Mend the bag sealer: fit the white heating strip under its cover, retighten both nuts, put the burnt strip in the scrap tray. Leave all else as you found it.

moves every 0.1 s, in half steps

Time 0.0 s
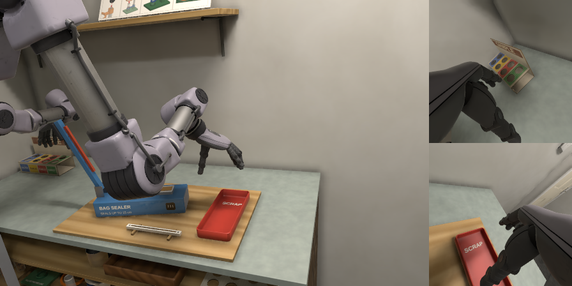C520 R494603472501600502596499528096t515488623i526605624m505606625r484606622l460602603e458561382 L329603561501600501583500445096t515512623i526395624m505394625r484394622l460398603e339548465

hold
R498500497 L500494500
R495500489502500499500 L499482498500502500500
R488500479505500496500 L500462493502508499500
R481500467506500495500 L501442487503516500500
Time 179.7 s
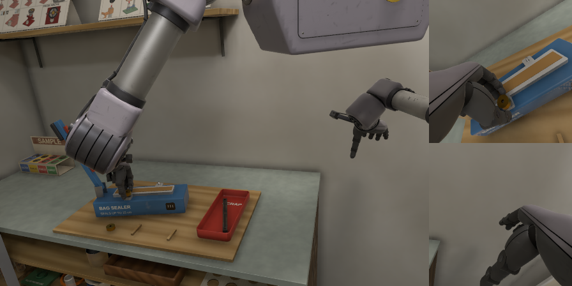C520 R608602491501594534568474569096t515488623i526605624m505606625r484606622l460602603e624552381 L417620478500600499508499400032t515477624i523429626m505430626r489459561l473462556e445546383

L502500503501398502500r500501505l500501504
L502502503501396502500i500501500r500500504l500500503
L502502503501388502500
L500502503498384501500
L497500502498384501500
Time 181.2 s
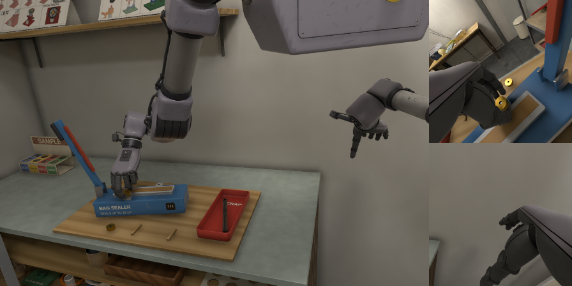C520 R608602491501594534568474569096t515488623i526605624m505606625r484606622l460602603e623552381 L416620479499600501521499598032t515477624i523430625m505429626r489460566l473462559e468552437

L502498496496460498500
hold
hold
L500500500500500500500
Lt500499500i500502500m500502500
Lt500495500i499505500m500506500
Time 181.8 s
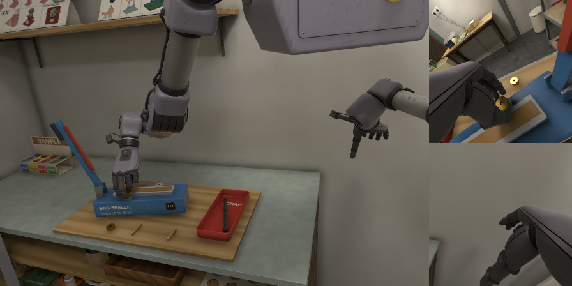C520 R608602490501594534568474569096t515488623i526605624m505606625r484606622l460602603e624552381 L417620478500600500509500600032t515477624i523430625m505430626r489460566l473462559e465549441

L500500500500502500500i499505500
L500500500500504500500t500495500i499506500m500506500
L501500502500506500500t500496500i499506500m500506500
L501500502500508500500t500501500i499506500m500501499
L501500502502512499500t500494499i500503499m500504498
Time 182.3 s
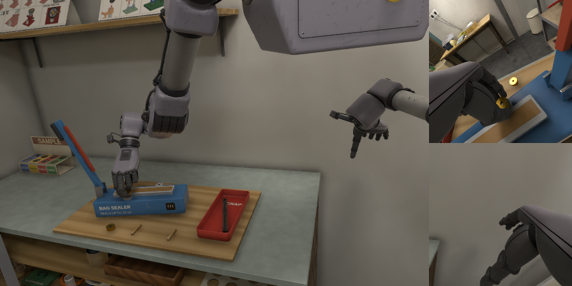C520 R608602490501594534568474569096t515488623i526605624m505606625r484606622l460602603e623552381 L417620478500600500513500599021t515473625i522437626m505436626r489460566l473462559e466550440

L501500502502522499500t501487497i500505498m500507497r500500497l500500498
L501500502500536500500t501482494i499508496m500509496
L501500502500554500500t500488497i500506498m500506498r500500497l500500497
L501500502500570500500r500500497
L501500502500586500500t500490497m500507497l500500498
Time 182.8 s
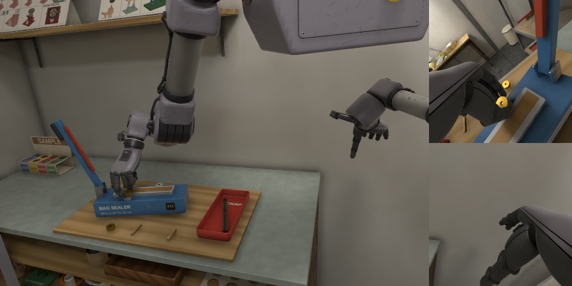C520 R608602490502594534568474569096t515488623i526605624m505606625r484606622l460602603e623552381 L417620478500600500548500588019t515471624i522437625m505436626r489460562l473462556e470555432

L503500500501598502500t500489497i499507498r500500497l500500498
L502500499501604502500t501487496i499508498m500508497r500499497l500500498
L502500499500606500500t501485495i499509497l500499498
L502500499500608500500t501484495m500509497r500499498l500499498
L502500499502608499500r500499498l500499498
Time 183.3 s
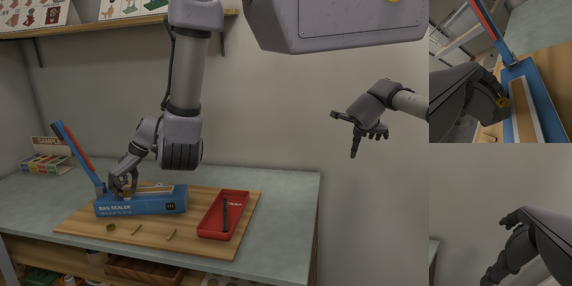C520 R608602491501594534568474569096t515488623i526605624m505606625r484606622l460602603e624552381 L417620479500600499599500516019t516470624i522437625m505436626r488459558l473461553e475562408

L500500497502604499500l500499498
L500500497502608499500
L500500497502608499500
L499500498502606499500
L499500498502604499500
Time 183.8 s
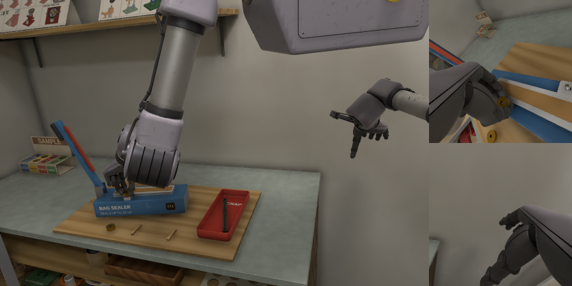C520 R608602490501594534568474569096t515488623i526605624m505606625r484606622l460602603e624552381 L418620478500600499572500430019t516470624i522437625m505436626r488458556l472461551e464557386

L498500497502606499500
L498500497500602497500
L496500498500600497500
L496502498500596497500
L496502498499598498500
